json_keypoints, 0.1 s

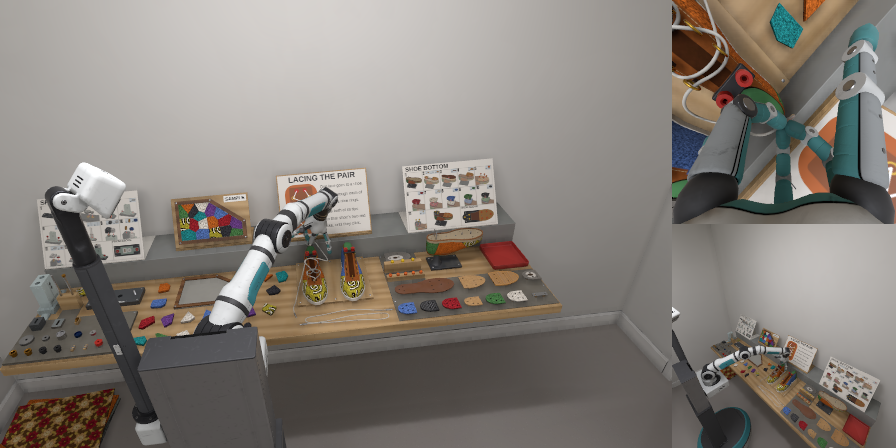R 740 -271 153, 19 36 -91, 98 -14 15, 2, tips 0 -9 133, 99 -33 140, 6 6 132, -7 7 133, -97 -32 141. Base. Camera -833 -279 1203, 85 -6 -53, -10 -99 -5
{"arm": {"points": [717.0, -314.8, 262.1, 729.3, -269.6, 151.1, 751.0, -272.7, 154.4], "thumb": [0.0, -8.8, 132.8], "index": [99.5, -32.6, 140.2], "middle": [5.9, 5.9, 132.4], "ring": [-6.7, 7.5, 133.1], "little": [-96.9, -31.6, 141.0]}, "base": [0.0, 0.0, 0.000]}

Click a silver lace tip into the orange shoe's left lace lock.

{"arm": {"points": [716.5, -311.1, 275.0, 728.3, -270.1, 162.4, 747.9, -272.7, 165.3], "thumb": [0.0, 3.1, 121.8], "index": [102.5, -33.1, 138.2], "middle": [-2.1, -2.6, 123.4], "ring": [1.3, -2.0, 123.1], "little": [-94.1, -30.7, 142.4]}}
